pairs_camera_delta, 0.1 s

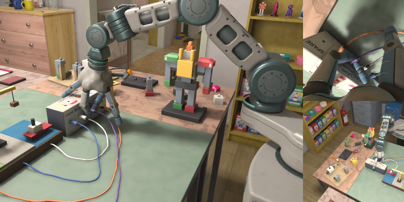R -201 30 905, -22 85 48, -41 36 -84, 5, tips 0 -12 156, 107 0 151, 0 12 157, -114 0 147. Base. Camera 460, 3 -91 -41

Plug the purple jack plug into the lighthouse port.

position x=-8 y=+0 z=+5 rotation rx=-0.1 ry=+0.1 rz=-0.1 grip=-5 thumb thumb_x=+0 thumb_y=+22 thumb_z=-15 index index_x=-7 index_y=+0 index_z=+4 middle middle_x=+0 middle_y=-34 middle_z=-26 ring ring_x=+7 ring_y=+0 ring_z=+5
